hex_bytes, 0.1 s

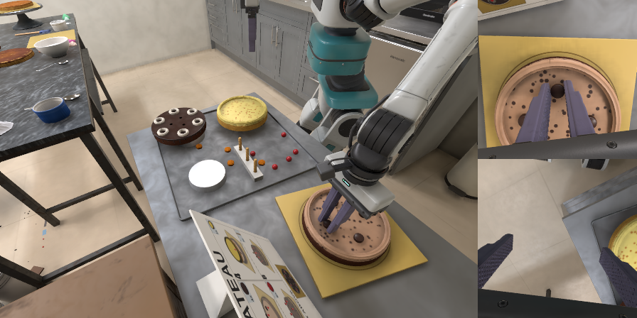R 43 327 1000, 0 100 0, -8 0 -100, 128. L 188 488 265, -11 99 -4, -43 -1 90, 20. Base. Camera 545, -3 71 70, 100 5 0

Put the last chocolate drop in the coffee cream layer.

8008008008008008000007FB7FE805800800800B99800800800
